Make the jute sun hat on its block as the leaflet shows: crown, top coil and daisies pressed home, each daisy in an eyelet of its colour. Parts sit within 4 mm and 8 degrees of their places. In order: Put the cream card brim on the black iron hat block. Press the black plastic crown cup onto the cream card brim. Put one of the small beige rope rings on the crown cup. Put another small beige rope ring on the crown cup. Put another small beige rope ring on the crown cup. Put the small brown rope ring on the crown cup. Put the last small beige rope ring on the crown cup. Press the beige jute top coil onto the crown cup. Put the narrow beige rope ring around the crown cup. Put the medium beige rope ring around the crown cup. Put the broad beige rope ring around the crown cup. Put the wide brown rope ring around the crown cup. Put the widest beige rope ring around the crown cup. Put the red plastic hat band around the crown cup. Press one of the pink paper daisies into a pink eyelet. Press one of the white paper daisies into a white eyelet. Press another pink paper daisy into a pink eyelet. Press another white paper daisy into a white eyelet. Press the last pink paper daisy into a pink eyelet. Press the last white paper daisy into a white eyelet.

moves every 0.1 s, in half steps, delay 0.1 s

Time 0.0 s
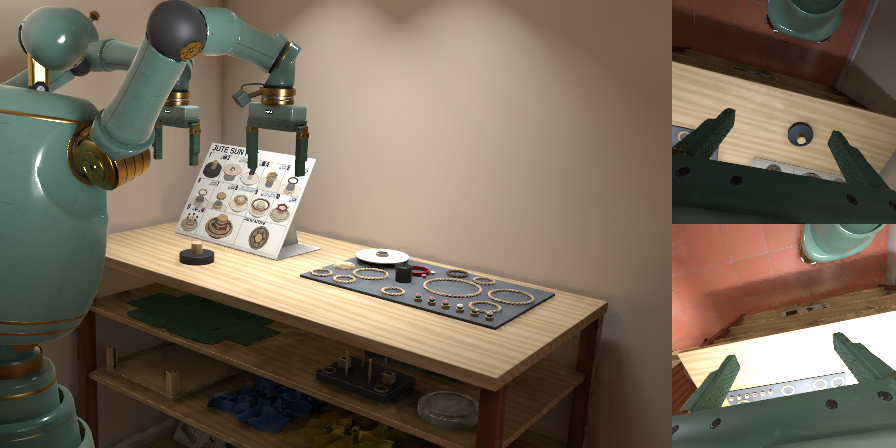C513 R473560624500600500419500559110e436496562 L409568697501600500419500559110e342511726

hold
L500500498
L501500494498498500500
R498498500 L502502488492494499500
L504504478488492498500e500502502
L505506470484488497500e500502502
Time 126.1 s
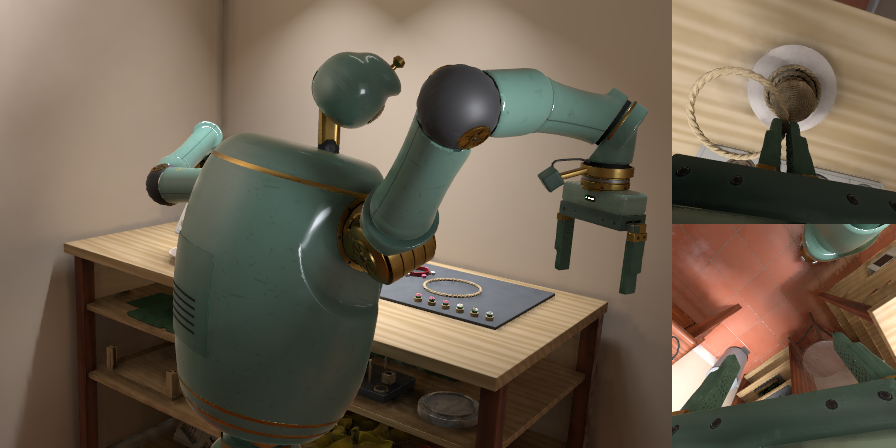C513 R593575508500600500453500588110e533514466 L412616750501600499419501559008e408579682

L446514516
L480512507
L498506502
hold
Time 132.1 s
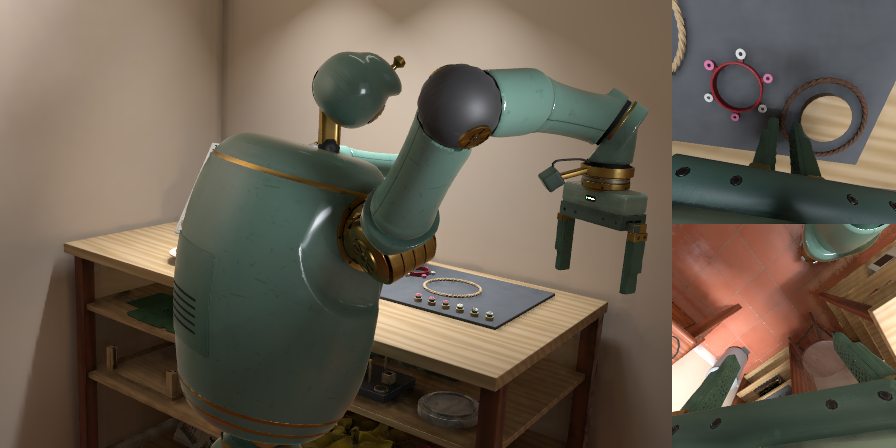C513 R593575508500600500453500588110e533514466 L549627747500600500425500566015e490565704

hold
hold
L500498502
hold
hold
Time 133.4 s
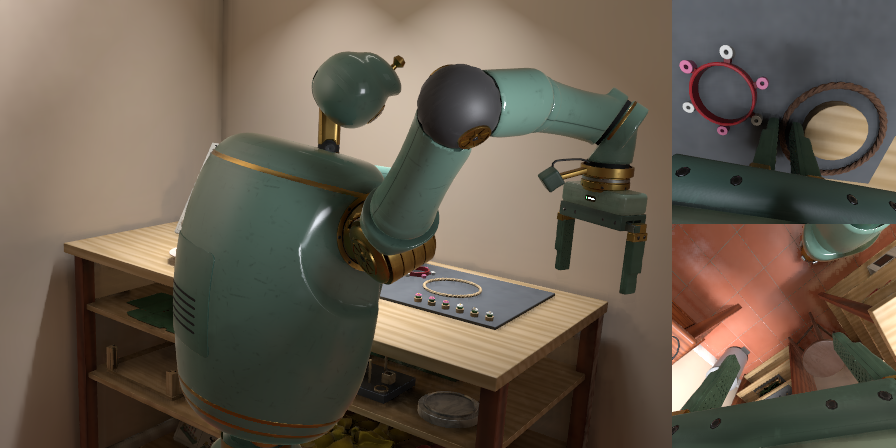C513 R593575508500600500453500588110e533514466 L549638747500600500425500566015e492571704

hold
hold
L500498500500500500485
hold
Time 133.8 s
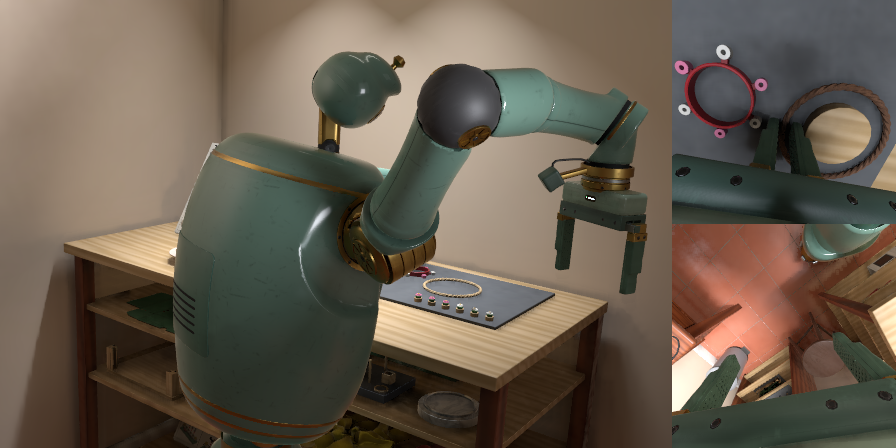C513 R593575508500600500453500588110e533514466 L549638747500600500425500566008e492571703

hold
hold
L498498500
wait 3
L500478500e500480500
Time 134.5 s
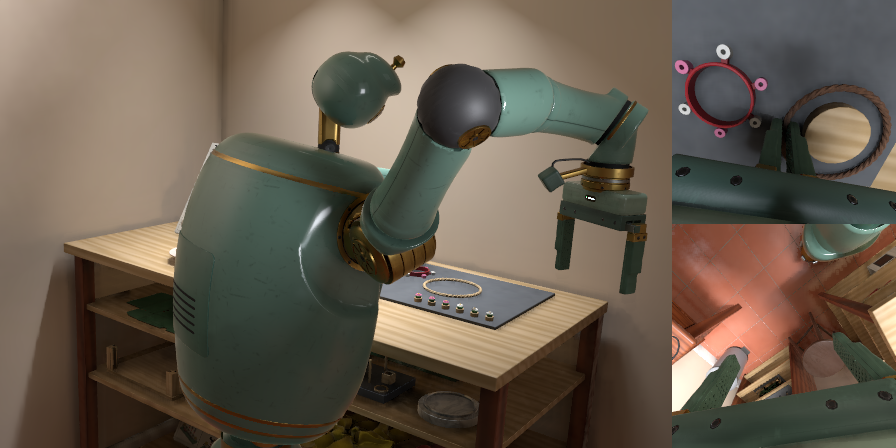C513 R593575508500600500453500588110e533514466 L549638747500600500425500566007e492571703

L498452500e493470503
L491422496
L477410492
L450418483
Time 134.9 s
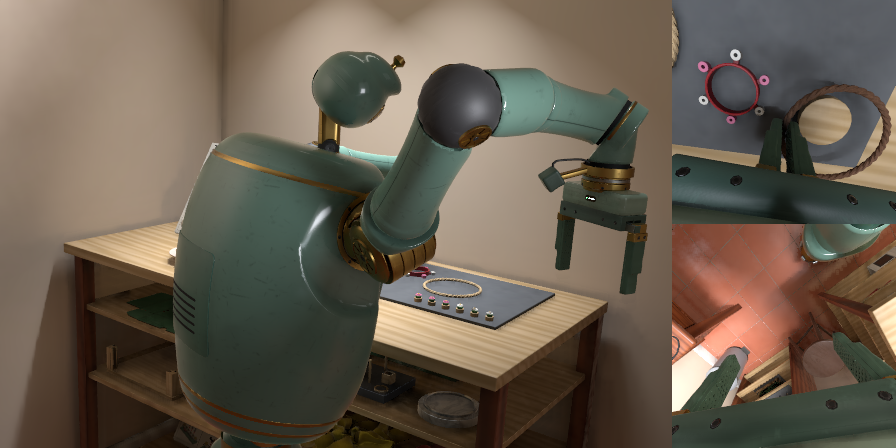C513 R593575508500600500453500588110e533514466 L546624746500600501425500566007e486563705

L425440474
L406466468
L398488467
L397498465
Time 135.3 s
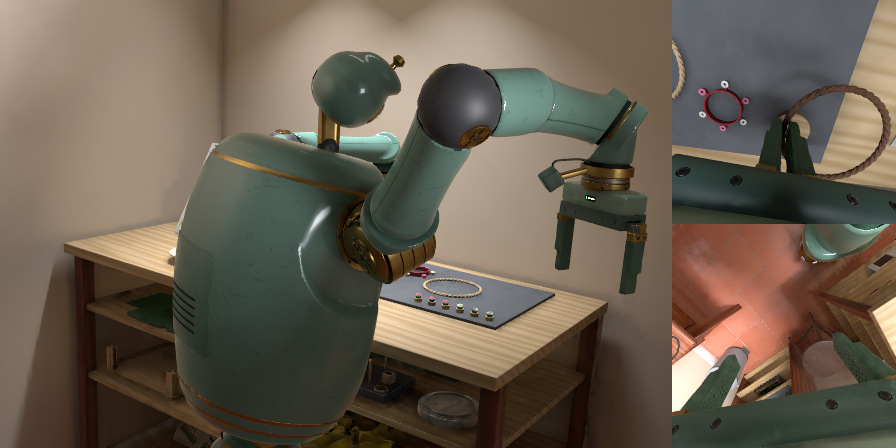C513 R593575508500600500453500588110e533514466 L528615740501600501425500566007e462560708

L397498465
L394498468
L394500470
L395500474
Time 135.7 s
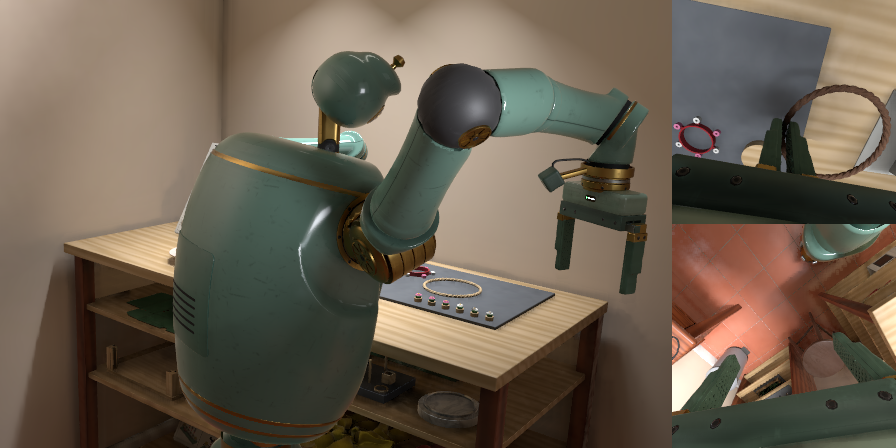C513 R593575508500600500453500588110e533514466 L506615733501600501425500566007e439565703

L394500480e414534460
L393498486e419542453
L390500490
L391500494
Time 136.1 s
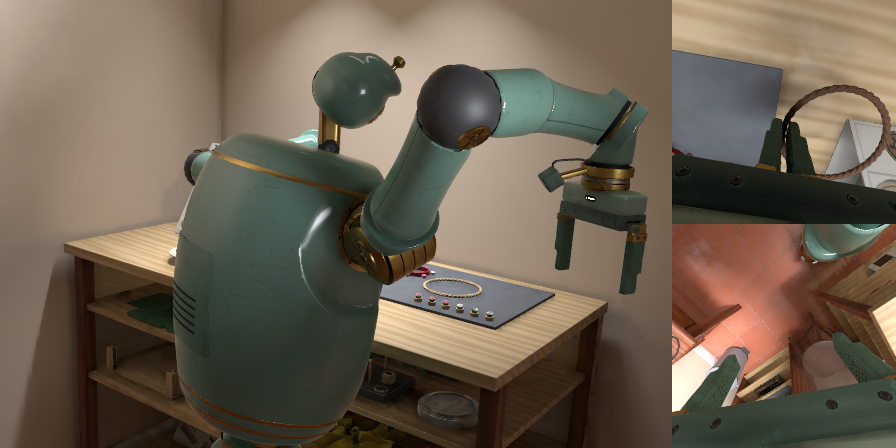C513 R593575508500600500453500588110e533514466 L483615730501600501425500566007e421574694

L390500500
L391498504e450528450
L391498508e456528451
L390500512e462518454
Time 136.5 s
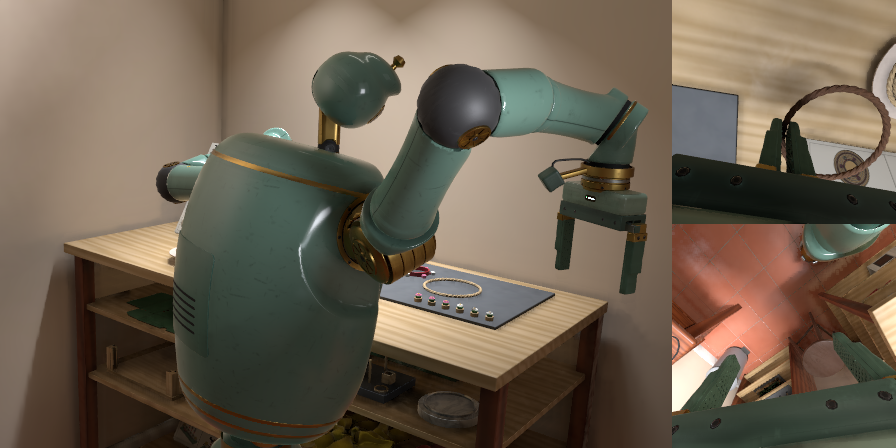C513 R593575508500600500453500588110e533514466 L460615731501600500425501566007e409580682

L389500516e463504457
L391498517
L391500517e476498465
L397506516
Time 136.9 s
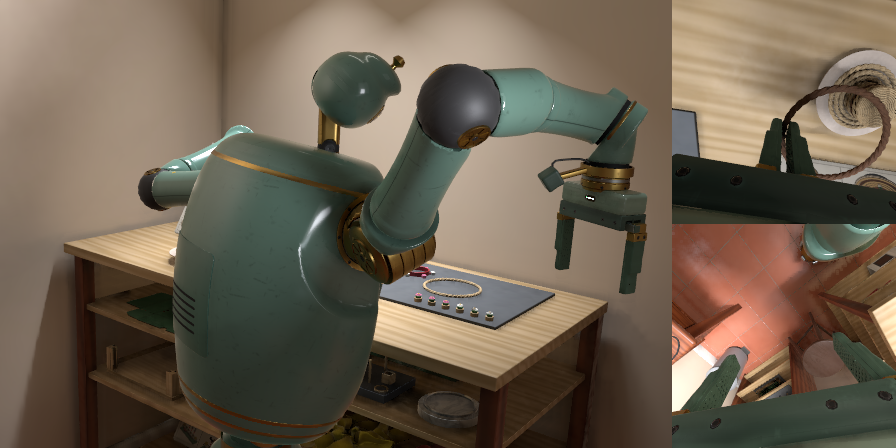C513 R593575508500600500453500588110e533514466 L436615734501600500425501566007e402581673

L408514514
L443516510
L477512504
L496506501
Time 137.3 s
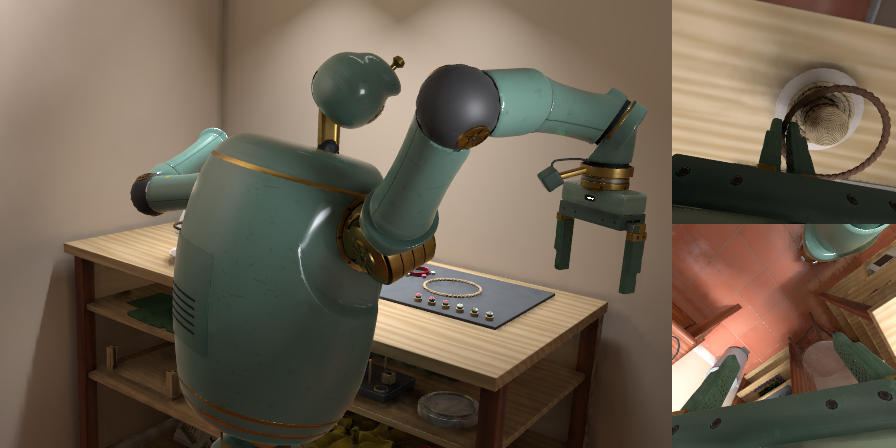C513 R593575508500600500453500588110e533514466 L424619736500600500425500566007e401583670

hold
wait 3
L500500498
hold
hold
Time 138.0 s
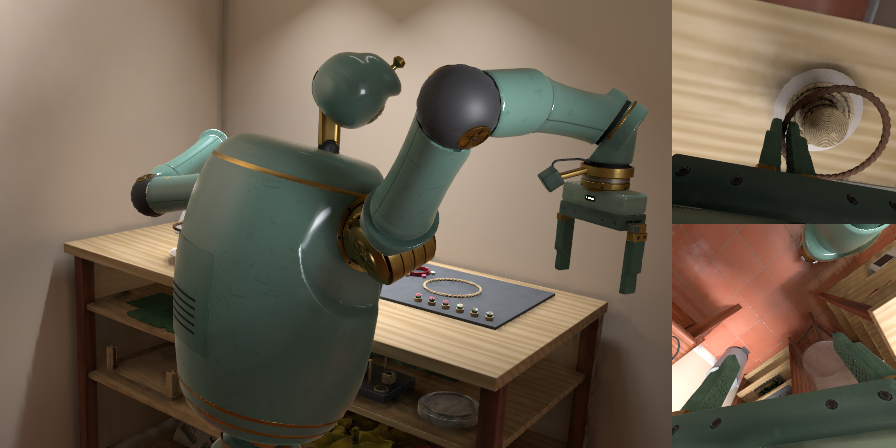C513 R593575508500600500453500588110e533514466 L424619736500600500425500566007e401584670

hold
L500510498
L501524496
L500542498e507538493
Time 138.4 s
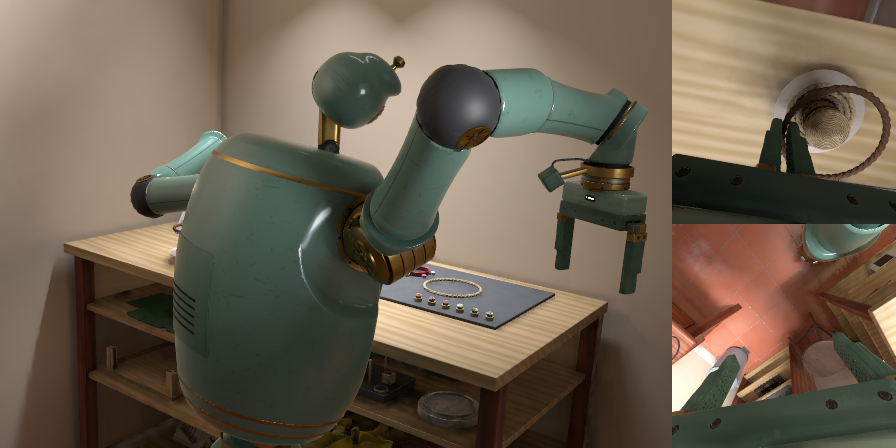C513 R593575508500600500453500588110e533514466 L424622735500600500425500566007e401585669

L498554500
L498552500
L500538500
L500520498
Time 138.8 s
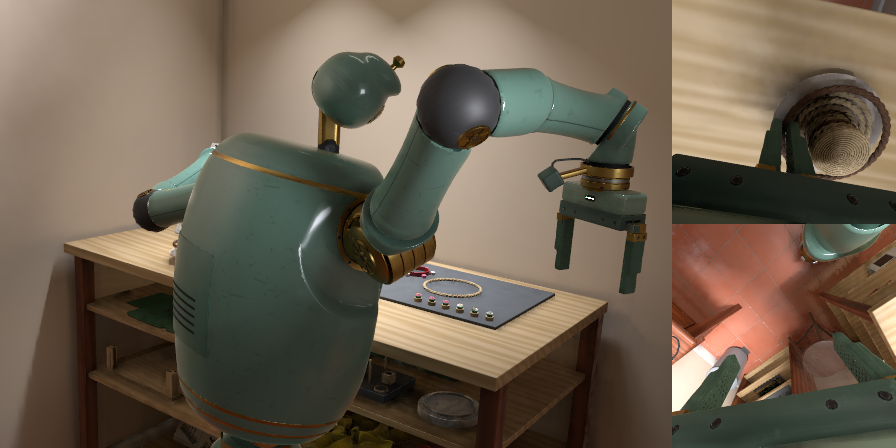C513 R593575508500600500453500588110e533514466 L424632735500600500425500566007e402593668

hold
hold
hold
L500498500500500500514
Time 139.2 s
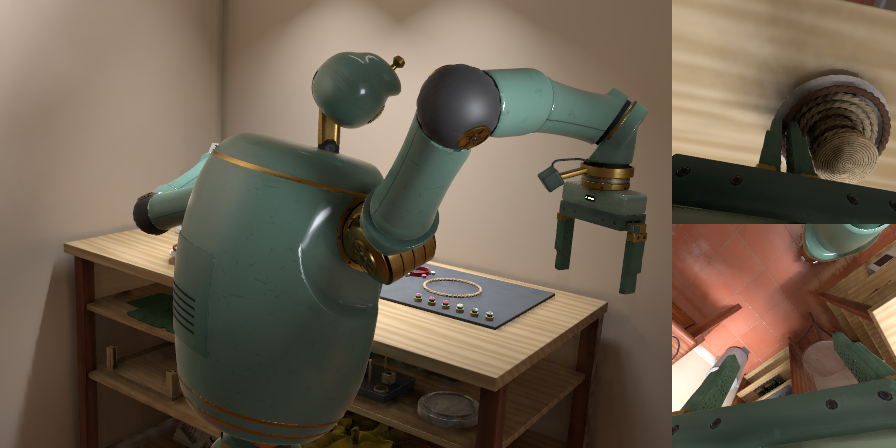C513 R593575508500600500453500588110e533514466 L424633735500600500425500566007e402593668

L500498500500500500507
hold
hold
L500490500
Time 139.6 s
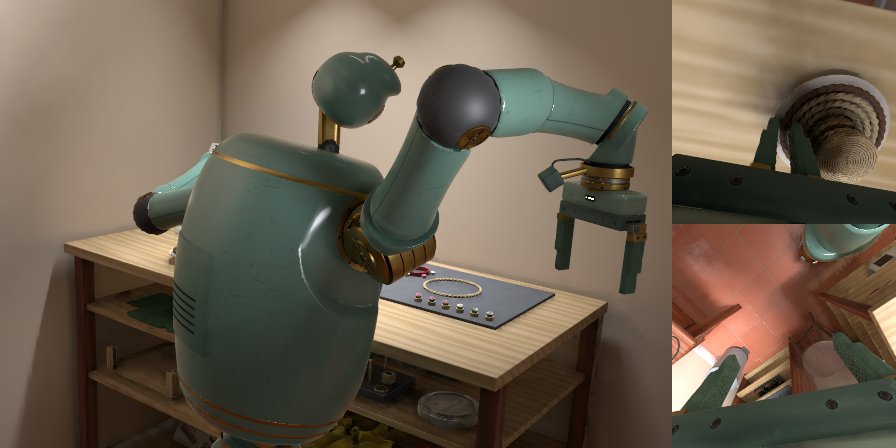C513 R593575508500600500453500588110e533514466 L424633735500600500425500566014e402593668

L500472500
L498456500e495474507
L498444500e496468511
L519442495
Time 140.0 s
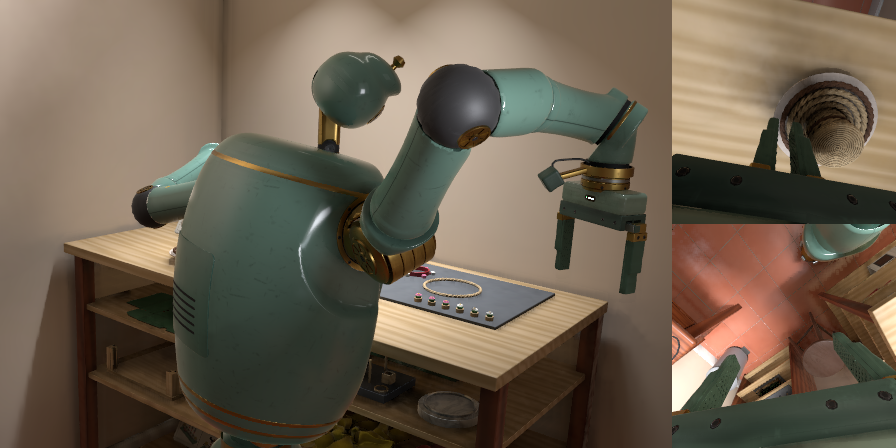C513 R593575508500600500453500588110e533514466 L424624735500600500425500566014e401588669

L556448484
L586464475500500500508
L601482472e508472522
L605496471e517484530
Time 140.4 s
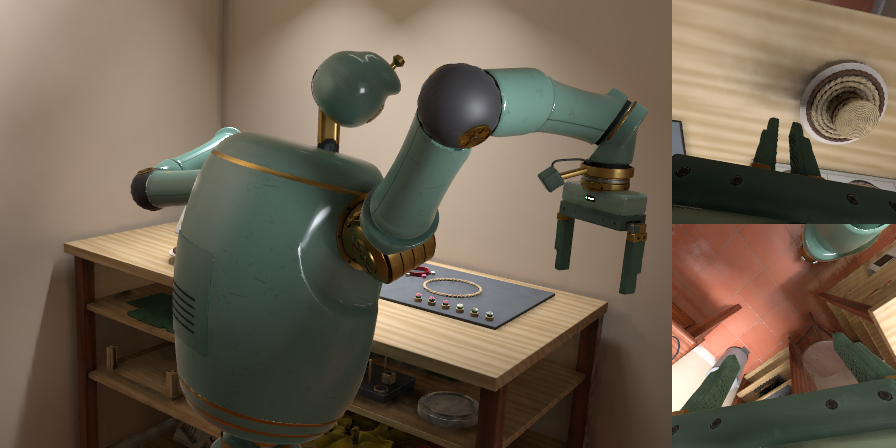C513 R593575508500600500453500588110e533514466 L440616731499600501425499566022e401579672

L607500469e522486535
L607500469e527484540
L607500469e534480545
L607502469e544480551
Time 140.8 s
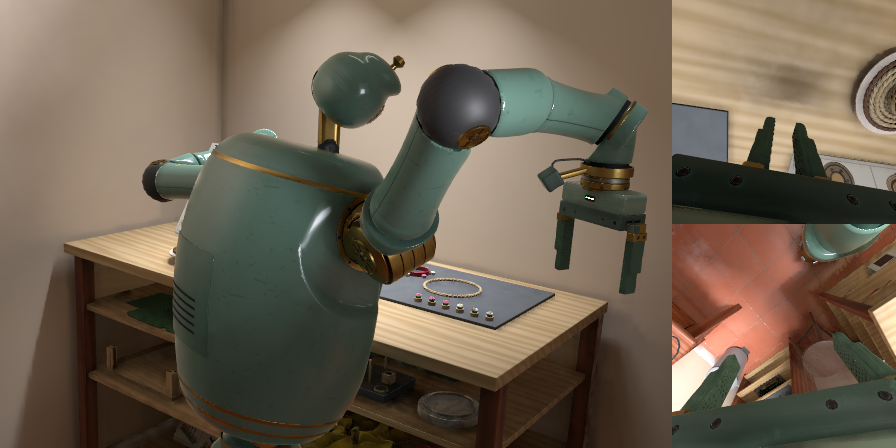C513 R593575508500600500453500588110e533514467 L463616724499600501425499566022e407575681

L607500469e551480554
L607500469e559482556
L607500469
L607500469
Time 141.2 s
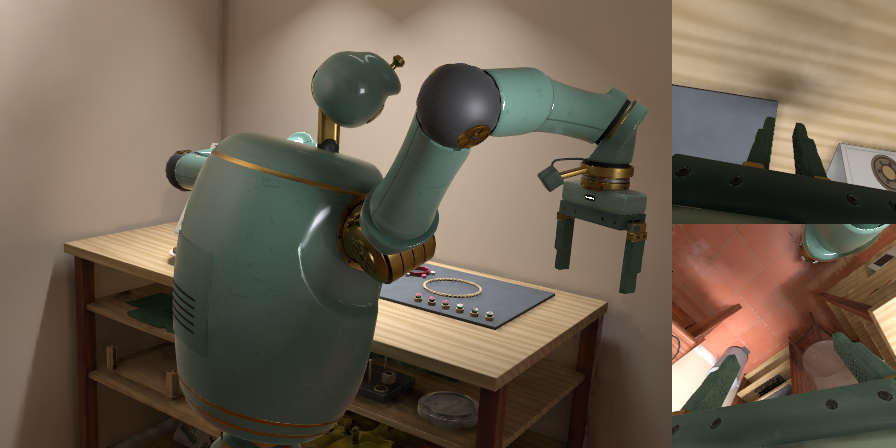C513 R593575508500600500453500588110e533514466 L486616718499600500425499566022e419571693

L607500469
L607498471
L607498471
L609498471
